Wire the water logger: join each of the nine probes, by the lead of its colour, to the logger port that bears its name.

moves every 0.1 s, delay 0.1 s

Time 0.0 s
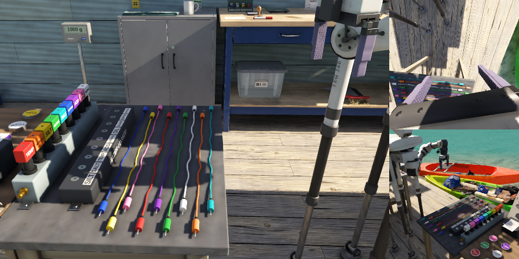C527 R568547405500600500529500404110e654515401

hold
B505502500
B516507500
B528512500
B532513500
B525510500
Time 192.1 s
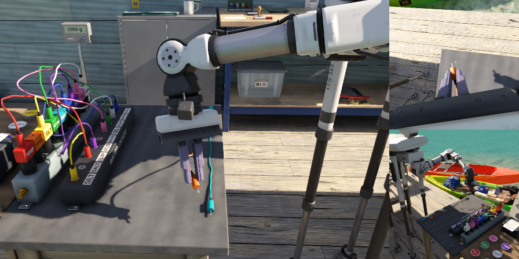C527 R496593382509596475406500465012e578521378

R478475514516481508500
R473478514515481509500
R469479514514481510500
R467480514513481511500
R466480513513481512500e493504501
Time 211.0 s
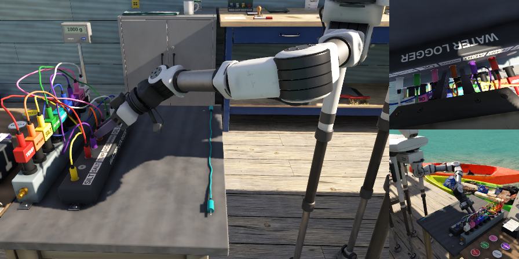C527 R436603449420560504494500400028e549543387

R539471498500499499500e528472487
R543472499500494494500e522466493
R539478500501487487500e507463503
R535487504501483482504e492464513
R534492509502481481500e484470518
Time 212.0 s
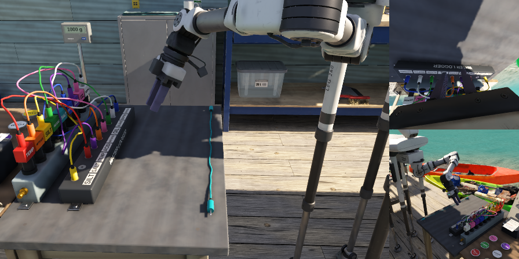C527 R473590459462591483542500409032e543520396

R529508532510481483500e480510512
R529508533512481484500e483513510
R529508534513480485500
R528508534514480487500
R528508534515481488500
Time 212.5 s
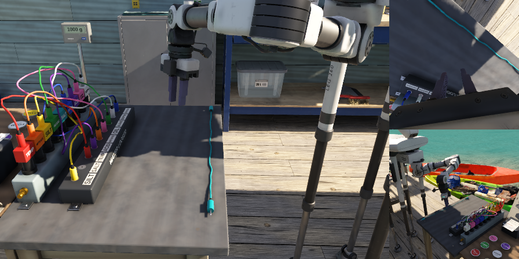C527 R489594477496600496573500431032e535527400

R527507535516481488500e498521496
R526507535517481489500
R525508535517481491500
R525509535518481493500
R524509535518481494500
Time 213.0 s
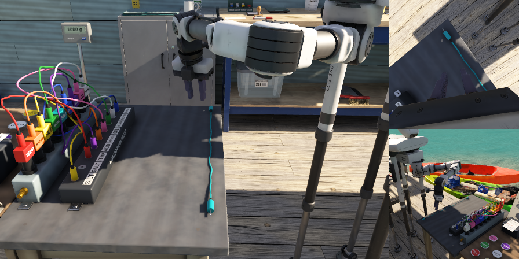C527 R504598496512595528592500461032e536541397

R523509534518481495500e512528487
R520511531517483497500
R516514525515486498500
R511514517510490499500
R505513508505495500500
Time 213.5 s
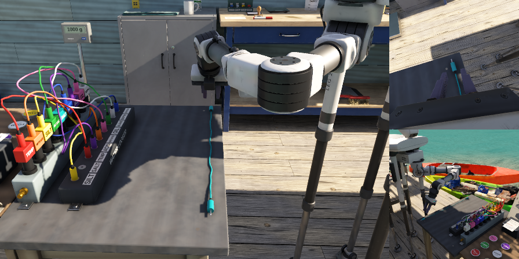C527 R515604511506581558600500491032e541555392

R502509503
R500504500
R500501499500500500500
hold
R500500500
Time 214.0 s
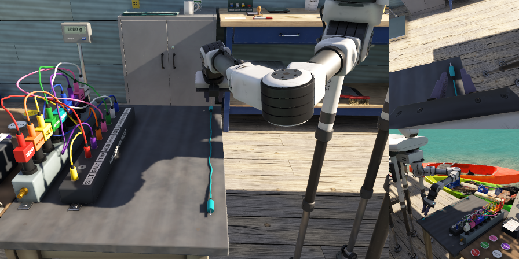C527 R516607513504580560600500494032e542557391

hold
hold
R496509506500499500496
R493517511500498500500e489505509
R493520510e491508507
R496519505e495508505
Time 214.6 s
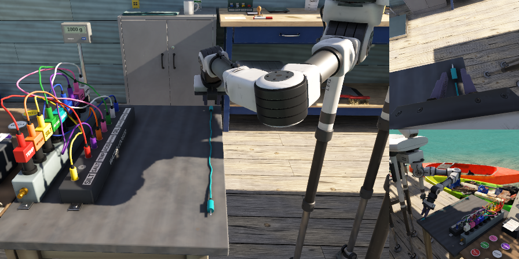C527 R513613516503580560600500495028e539559394

R499516502
R499511500
R500506500
R500504500500499500473
hold
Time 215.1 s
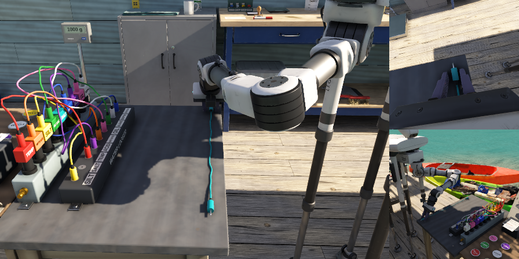C527 R512617517501579561600501496014e539562395

hold
hold
hold
hold
R503491500499501499500
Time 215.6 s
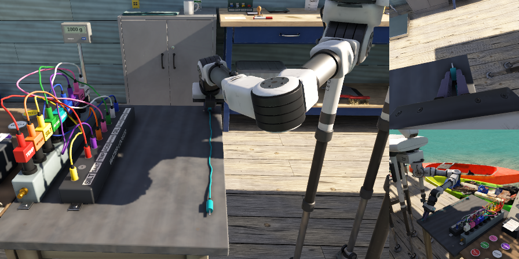C527 R512617517501579561600501496013e539562395

R503478499497503499500
R501464494492509500500
R500458488486515501500
R497457483483519503500
R493460480483520504500e486452517
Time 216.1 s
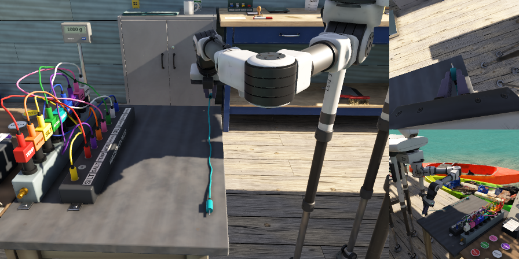C527 R513600512510589544597501477013e533546399

R486465476484520505500e491457515
R479470472484520506500
R473476469484520507500
R467480467484520508500
R464482465485520510500e501476508
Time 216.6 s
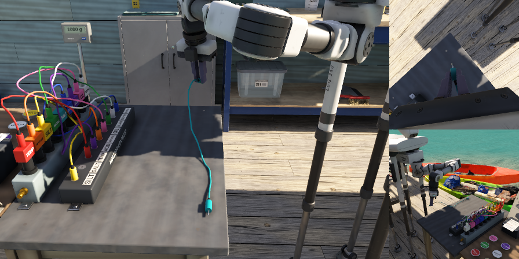C527 R500585496508599512582500443013e530528406

R462482465486520511500e505477503
R461482465487519512500e507481500
R461482465488519513500e509484498
R461483466489520514500e511487494
R460482467490520515500e513490491
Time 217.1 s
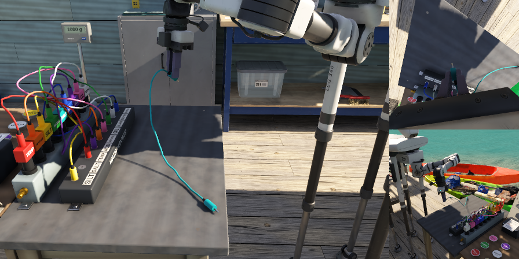C527 R479575478484598490555500417013e534518405

R458482469491519516500e513497488
R455483470492519517500e510513484
R450484472494519517500
R446485473495518517500
R444486477496516518500e506510491
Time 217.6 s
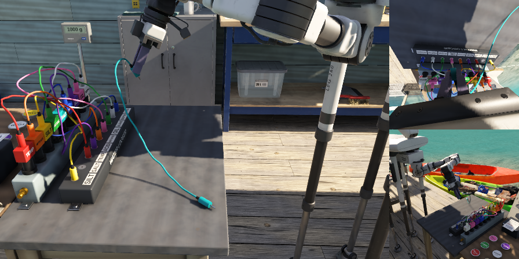C527 R454566462451587488523500403013e539523398

R442488481497514518500e502512494
R440489483499512517500e497516497
R440492484500511516500e493519500
R442499486500511515500e491521502
R446508489500510514500e490525503
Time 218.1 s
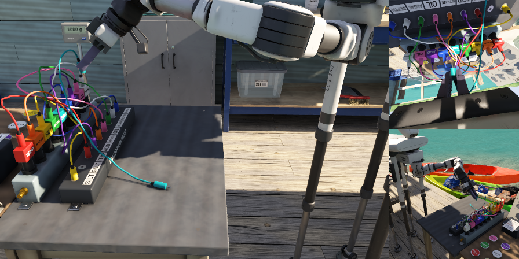C527 R422561452427568499501500400013e537531398

R460522493501507510500
R477533497501503506500
R489531500
R494524501
R498516501
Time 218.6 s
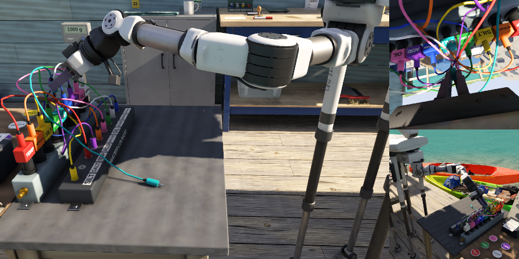C527 R410574450420560504495500400013e533543399

R500510501
R500505500
R500502500
hold
hold
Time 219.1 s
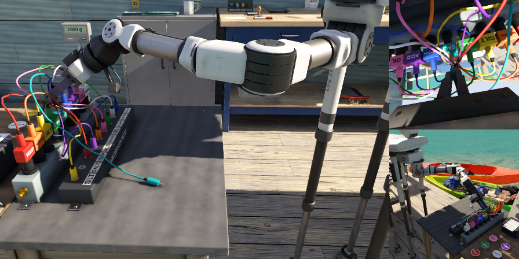C527 R410577450420560504495500400013e533545399

hold
R501500505e498496502
R502500509
R502500509
R501500506
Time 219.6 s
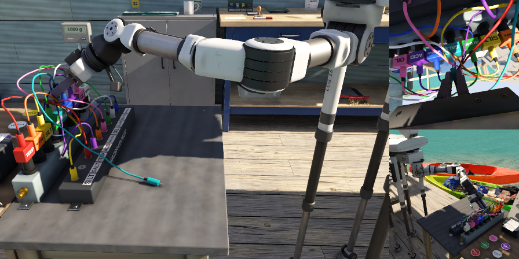C527 R410577453420560504495500400013e532544400

hold
hold
hold
R500506500
R500511500
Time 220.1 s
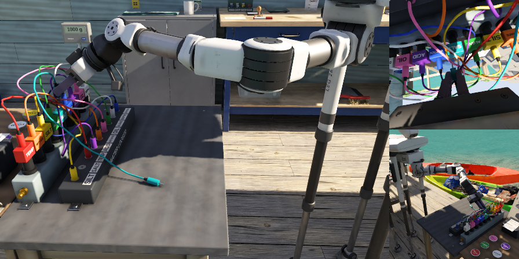C527 R411578453420560504495500400013e532545400

R499511497
R498508493
R498504491
R498501492
R499500495
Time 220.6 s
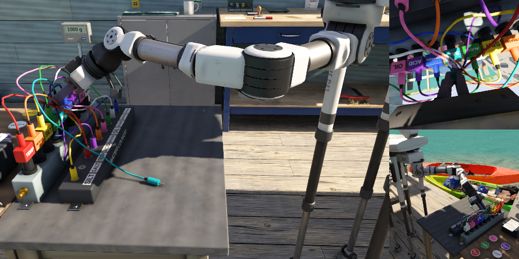C527 R410581451420560504495500400013e533547399

hold
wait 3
R500502500
R500504500
R500507500
R500508500e500501500
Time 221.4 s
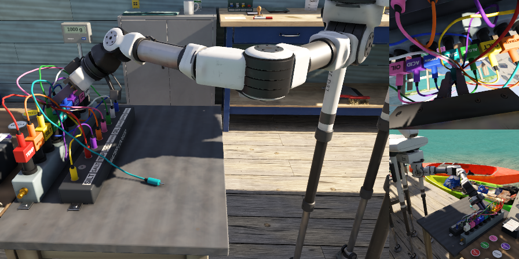C527 R410582450420560504495500400013e533548399

R499507500
hold
hold
hold
R499507500500500499500
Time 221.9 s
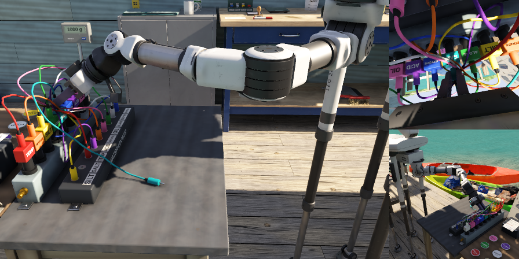C527 R410583450420560504495500400012e533548399

R499512500500500498500
R499515500500500497500
R499517500500500496500
R499518500
R499517500
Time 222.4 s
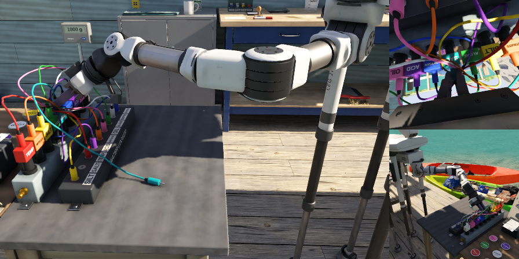C527 R410585450420560504494500400013e533549399

R499516500
hold
hold
R499510500501500497500
R499505500501500498500
R499502500500500499500
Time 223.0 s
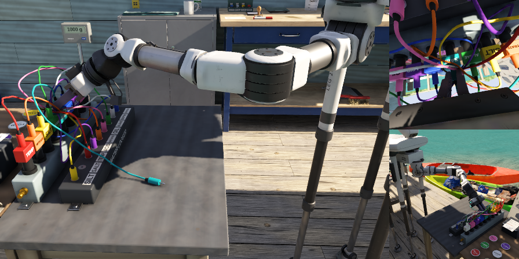C527 R410585450420560505494500400012e533549399

R499499500
hold
hold
R499499500500500500516
Re500497500
hold
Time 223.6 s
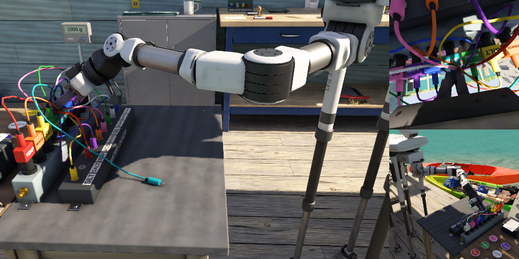C527 R410585450421560504494500400012e533549399

hold
hold
hold
R506496499
R516489499
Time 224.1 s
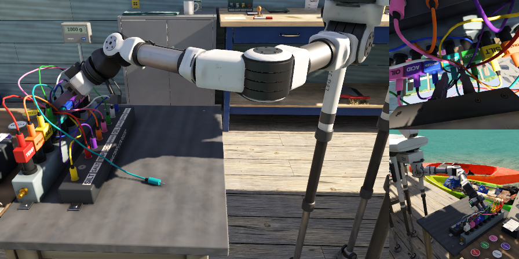C527 R410584450421561505494500400028e533548398

R527480498e517487485
R538472499e525480480
R545467499e530479478
R547465498e532480479
R548467498500500496500e529477484
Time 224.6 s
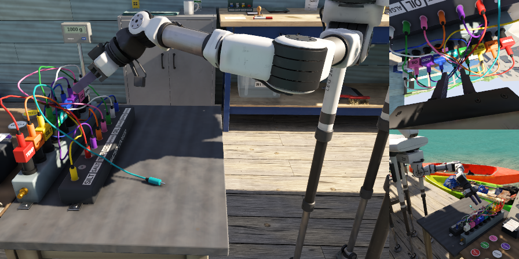C527 R431569449420560505494500400028e547539388

R548469499499501490500e526471489
R547472499499503484500e521464496
R546476498498505478500
R542484495498505474503
R536495491498505473500
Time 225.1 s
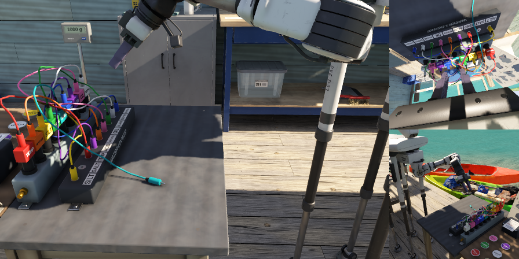C527 R455555447442582506489500401028e557523386

R529509487497505473500
R522523482496505473500
R516534477496505473500e484502508
R512541474496505473500e481507509
R510543472495505473500e477511511
